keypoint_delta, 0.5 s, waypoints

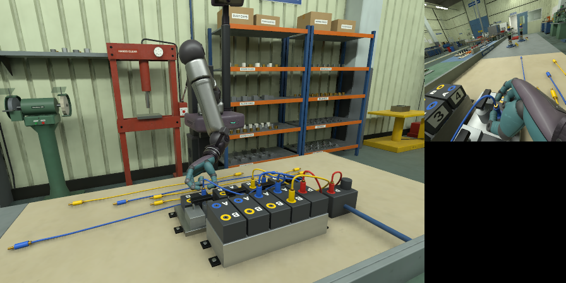R -33 316 623, 22 64 -74, -93 -10 -36, 12, tips 17 28 107, 17 66 108, 6 44 70, -10 40 64, -21 39 59. Base. Camera 1212, -1 25 97, 100 3 0

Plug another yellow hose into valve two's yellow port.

R472435522488522516499518515t500500499i500499499m500500505r500501502l501500500 B500500500
